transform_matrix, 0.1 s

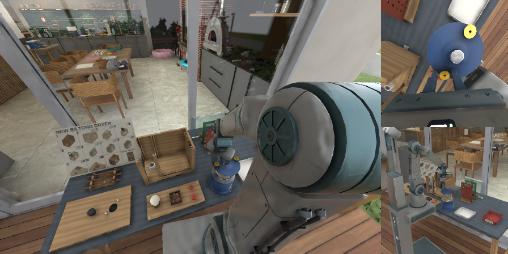R 339 -53 221, 0 0 -100, -76 -65 0, 35. Base. Camera 7 135 758, 75 -14 -65, -18 -98 0
matrix: 0.647 -0.762 0.001 0.339 -0.762 -0.647 0.000 -0.053 0.001 -0.001 -1.000 0.221; gripper: 0.035
base: 0.000 0.000 0.000

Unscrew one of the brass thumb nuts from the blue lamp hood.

matrix: 0.179 -0.984 0.001 0.339 -0.984 -0.179 0.000 -0.053 0.001 -0.001 -1.000 0.221
